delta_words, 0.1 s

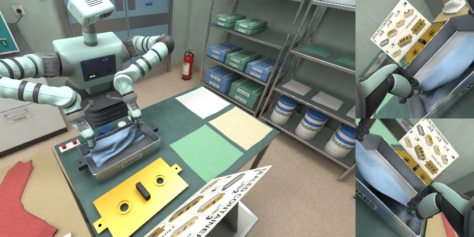R -308 595 510, 1 100 0, 65 0 -76, 0, tips 11 32 103, 18 41 105, 3 45 103. L -153 590 629, 1 100 -1, -65 1 76, 0, tips 13 -32 105, 17 -42 105, 3 -40 106. Base. Camera 1517, 4 65 76, 100 -6 0

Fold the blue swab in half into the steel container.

R right 5 down 5 near 5t504513495i498487494m500499500 L right 5 down 5 near 5t502482493i499512495m500504498 B500500500
